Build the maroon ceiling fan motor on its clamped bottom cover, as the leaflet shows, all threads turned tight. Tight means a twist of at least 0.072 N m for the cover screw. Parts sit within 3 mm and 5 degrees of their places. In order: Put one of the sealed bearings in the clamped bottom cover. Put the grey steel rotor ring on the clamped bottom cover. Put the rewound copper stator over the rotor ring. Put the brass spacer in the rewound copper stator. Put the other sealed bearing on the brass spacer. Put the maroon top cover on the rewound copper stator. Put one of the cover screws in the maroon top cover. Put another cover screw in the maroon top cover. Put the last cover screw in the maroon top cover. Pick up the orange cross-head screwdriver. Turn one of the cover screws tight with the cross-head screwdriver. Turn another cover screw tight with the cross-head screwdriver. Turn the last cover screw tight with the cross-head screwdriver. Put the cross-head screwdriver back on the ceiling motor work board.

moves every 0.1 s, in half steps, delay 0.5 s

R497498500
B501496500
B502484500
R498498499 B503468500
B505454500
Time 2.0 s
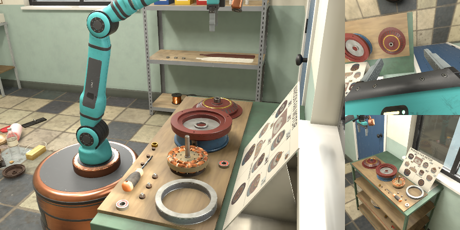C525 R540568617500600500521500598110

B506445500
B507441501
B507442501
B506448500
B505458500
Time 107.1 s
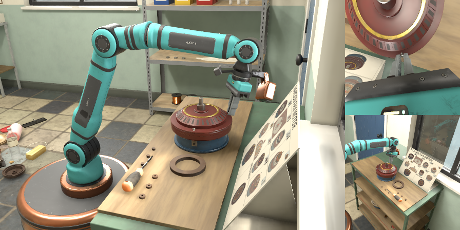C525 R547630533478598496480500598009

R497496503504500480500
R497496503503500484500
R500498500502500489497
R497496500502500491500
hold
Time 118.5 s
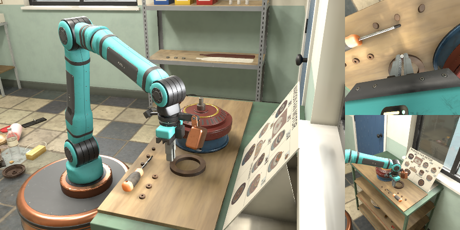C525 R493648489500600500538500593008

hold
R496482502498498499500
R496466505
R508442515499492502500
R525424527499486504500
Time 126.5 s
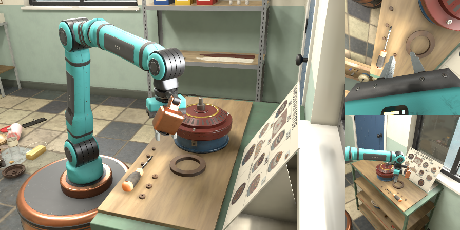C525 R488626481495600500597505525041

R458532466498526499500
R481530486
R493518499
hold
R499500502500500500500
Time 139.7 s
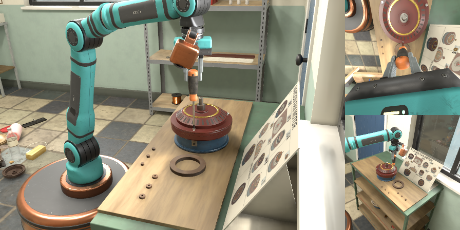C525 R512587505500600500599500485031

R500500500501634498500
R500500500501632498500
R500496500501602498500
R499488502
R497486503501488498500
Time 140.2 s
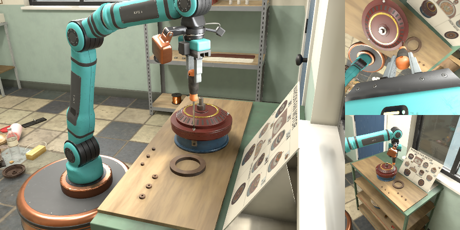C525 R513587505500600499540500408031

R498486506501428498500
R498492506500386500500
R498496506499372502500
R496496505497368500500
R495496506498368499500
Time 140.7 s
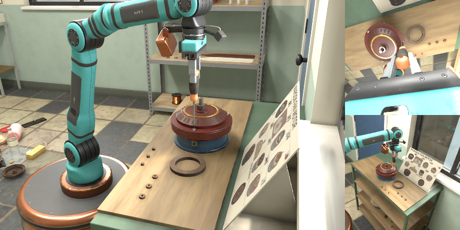C525 R513586504500600500467500405031

R493496505498366499500
R495496503500366500500
R495496503500366500500
R496496502500368500500
R496496502498368499500
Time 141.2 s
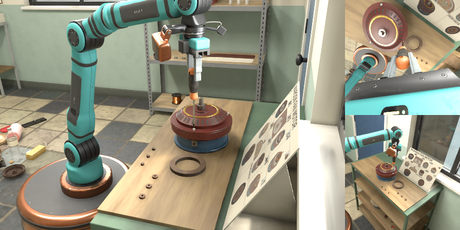C525 R513586505500600500550500413031

R494496500498366499500
R494496500498366499500
R494498500500366500500
R497498500500368500500
R498498499500368500500
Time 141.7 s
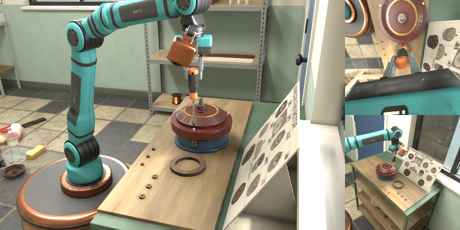C525 R512586505500600501600500497031

R498496499501366498500
R498496499501366498500
R498496499500366500500
R500496500500368500500
R500496500500366500500
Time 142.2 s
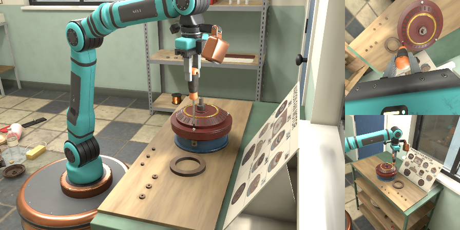C525 R512586505500600500555500583031

R502496501500366500500
R502496501500366500500
R502502501500396500500
R500508503500440500500
R499510502500478500500
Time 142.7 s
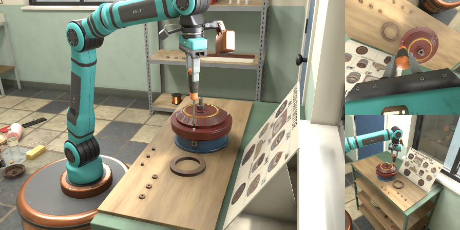C525 R512586504500600500458500591031

hold
hold
R497500503500508500500
R497500503500544500500
R496500505500588500500
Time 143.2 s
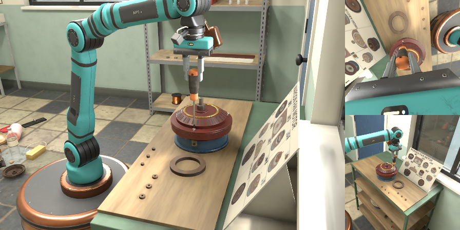C525 R512587504500600500407500536031

R496502505501620498500
R496502505501632498500
R495502506501636498500
R496502507500636500500
R496502507500636500500
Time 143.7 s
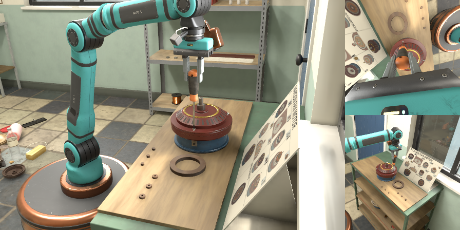C525 R512587504500600499412500547031

R498502506500636500500
R498502506501636498500
R499502507501636498500
R501502508500634500500
R502502507500634500500
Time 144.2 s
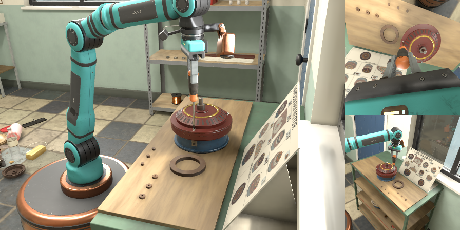C525 R512587504500600500491500600031

R502502507500634500500
R502502504501636498500
R502500504501636498500
R503502503500636500500
R505502504502636501500
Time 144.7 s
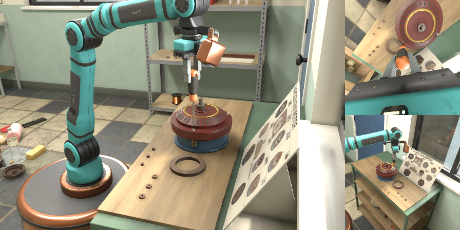C525 R512587505500600500580500560031

R503502503500636500500
R503502503500636500500
R502502501500634500500
R503502500500634500500
R501502498501634498500
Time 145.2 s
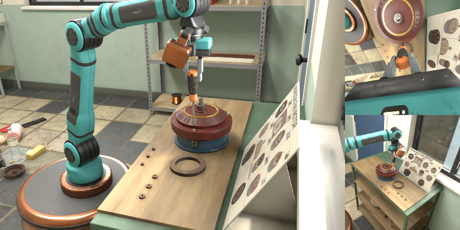C525 R512587505500600500593500463031

R500500500501630498500
R499494502501596498500
R499488502500546500500
R499486504500476500500
R498488506501418498500
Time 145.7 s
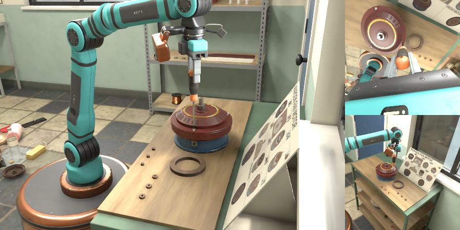C525 R513587505500600500517500401031

R498494506501382498500
R496496505500370500500
R496496505497368500500
R495496506497366500500
R495496506498366499500
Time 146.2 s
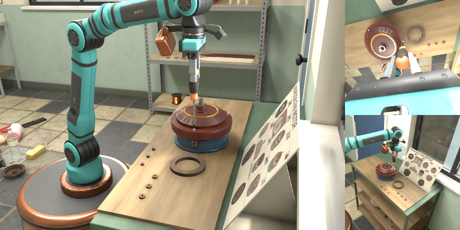C525 R513586505500600500478500402031

R493496505500366500500
R495496503500368500500
R496496502500368500500
R496496502498366499500
R494498500498366499500
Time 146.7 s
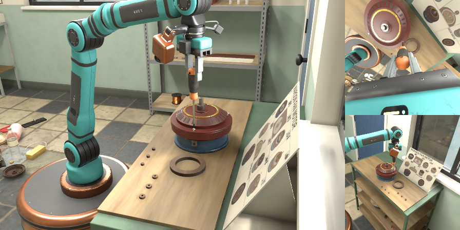C525 R513586505500600500569500428031

R494498500498366499500
R496496499500368500500
R497496497500366500500
R498496499500366500500
R498498499501366498500
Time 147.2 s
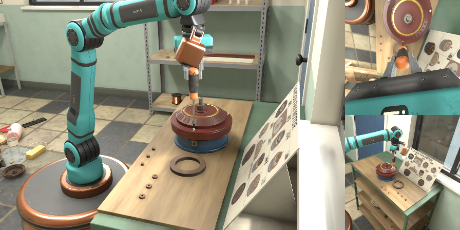C525 R512586505500600500598500521031

R497496500500368500500
R498496499500368500500
R500496500500366500500
R502496501500366500500
R502498501500366500500
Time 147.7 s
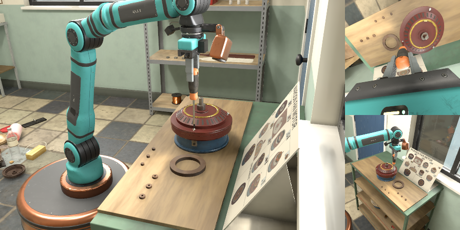C525 R512586504500600500533500594031

R502498501500370500500
R502502501502404501500
R499508502502448501500
R499510502
R497504503500496500500
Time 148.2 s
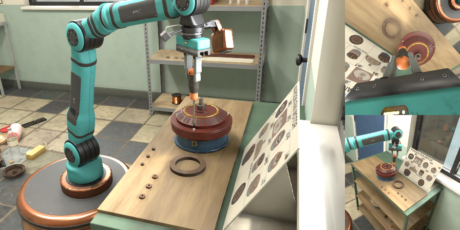C525 R512586504500600500437500578031

hold
hold
R497502503500546500500
R497502503500592500500
R496502505500626500500
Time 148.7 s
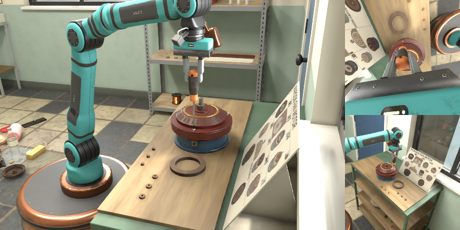C525 R512587503500600500406500535031

R496502505500634500500
R495502506500636500500
R495502506501636498500
R496502507500636500500
R498502506500636500500
